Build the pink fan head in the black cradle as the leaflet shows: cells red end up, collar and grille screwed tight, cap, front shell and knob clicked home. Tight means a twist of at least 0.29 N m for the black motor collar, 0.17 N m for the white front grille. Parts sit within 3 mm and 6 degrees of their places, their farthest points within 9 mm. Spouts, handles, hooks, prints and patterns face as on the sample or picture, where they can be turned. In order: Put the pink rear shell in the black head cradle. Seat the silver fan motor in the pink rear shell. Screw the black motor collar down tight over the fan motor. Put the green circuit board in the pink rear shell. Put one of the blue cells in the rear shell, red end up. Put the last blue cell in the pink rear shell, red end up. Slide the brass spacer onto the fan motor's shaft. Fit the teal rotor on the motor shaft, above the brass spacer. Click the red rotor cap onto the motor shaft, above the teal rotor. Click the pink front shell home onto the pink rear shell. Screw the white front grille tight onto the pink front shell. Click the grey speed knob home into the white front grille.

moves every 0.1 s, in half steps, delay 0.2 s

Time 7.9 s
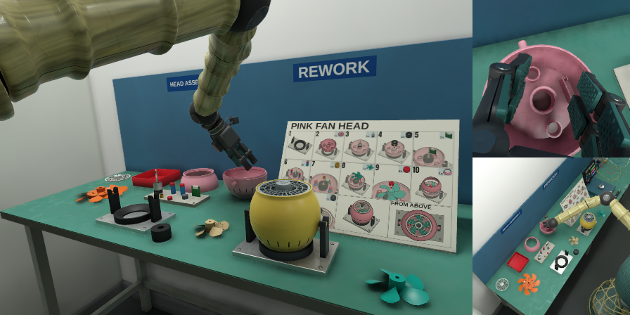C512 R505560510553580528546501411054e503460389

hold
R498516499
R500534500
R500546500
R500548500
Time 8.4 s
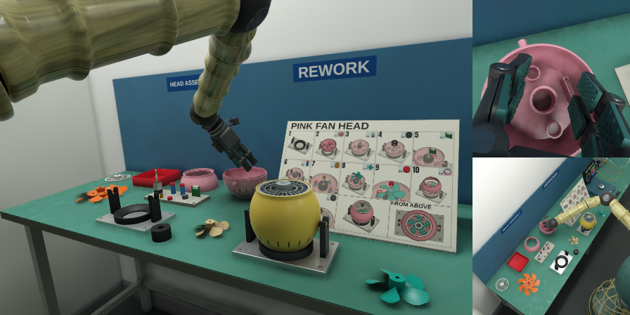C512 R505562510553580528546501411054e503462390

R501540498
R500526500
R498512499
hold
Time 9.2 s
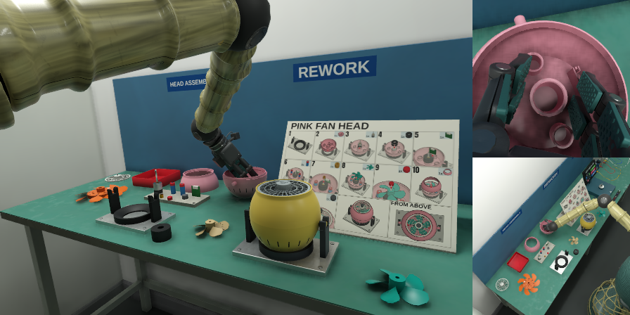C512 R505573510553580528546501411054e503467392

hold
hold
hold
R498480499501500498490
R491460495501496498490
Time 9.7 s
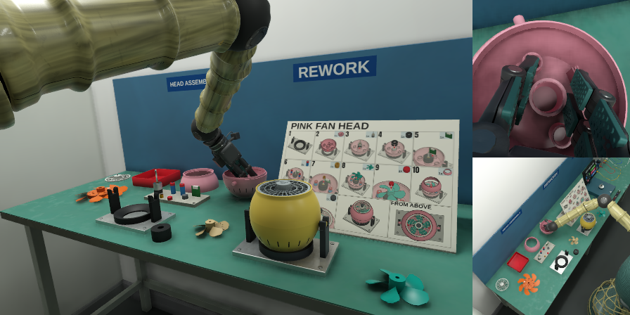C512 R505573510553580528546501411040e503467392

R467448486500484500490
R442448476500472500500
R430450470500466500500e521456460
R426458469498464501500
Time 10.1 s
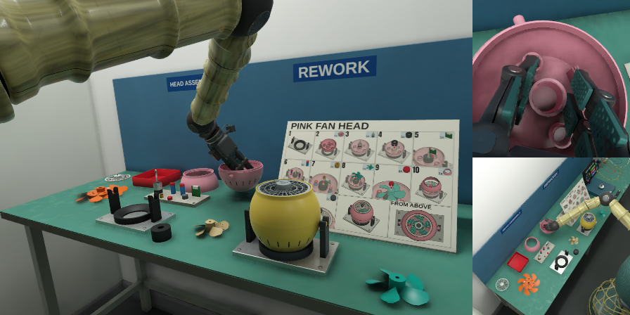C512 R499563507550579534556501417040e505459387

R428462470498464501500
R425466471500464500500
R425468471500464500500
R424470468499462502500
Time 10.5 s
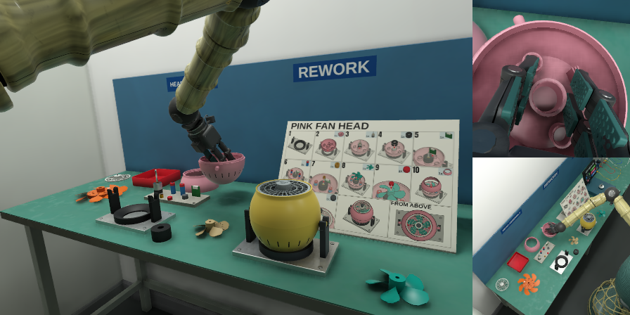C512 R483554500539579546576500435040e509450379

R426470469499462502500
R426474469500464500500
R426476469500464500500
R426480469500464500500
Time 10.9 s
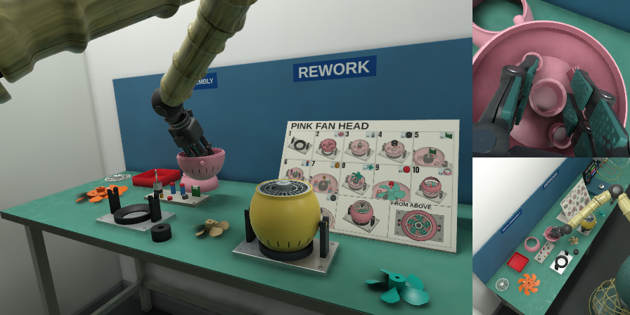C512 R466548493525579555591500459040e511445373

R426480469500462500500
R425482471499462502500
R425486471498464501500
R426492469498464499500
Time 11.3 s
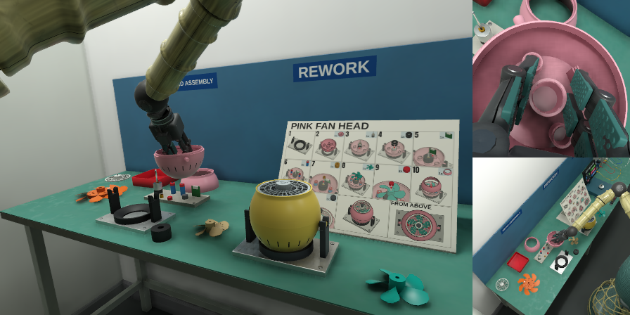C512 R450544487508579560599500486040e512441369

R426496469500462500500
R426500469500462500500
R428510468499464502500
R428522470499464502500
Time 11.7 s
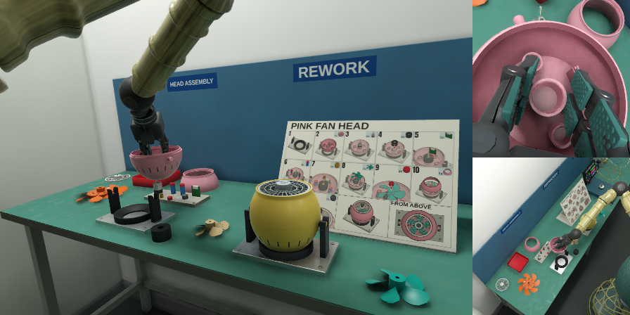C512 R434543480492580560599500514040e511438368

R433544471500466500500
R444562477500472500500
R466562488500484500500
R485548493500492500500
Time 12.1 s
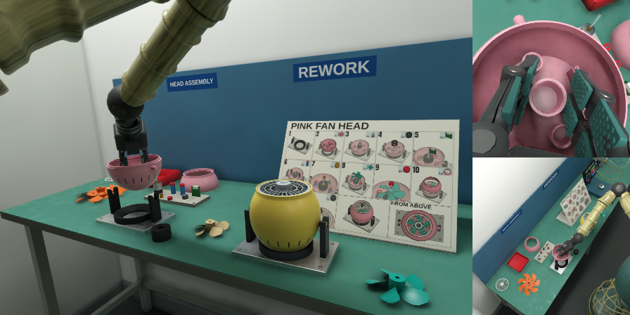C512 R419552473478580556593500537040e510443372

R497526497
hold
hold
hold
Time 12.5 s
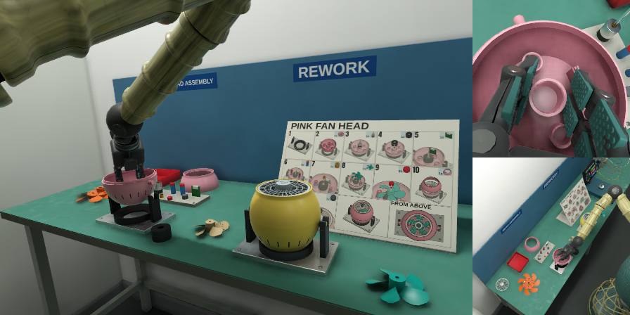C512 R418558473475580555591500541040e511448375

R501516498
R499530496498500501500
R499532498
R500524500
R500522500
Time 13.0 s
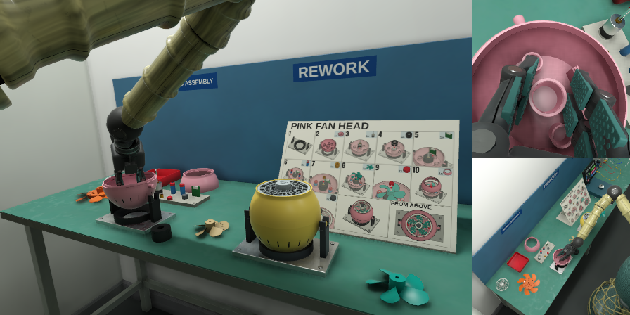C512 R418563472475580555591501541040e511452377

R500520500
R500520500
R498518499
R500510500
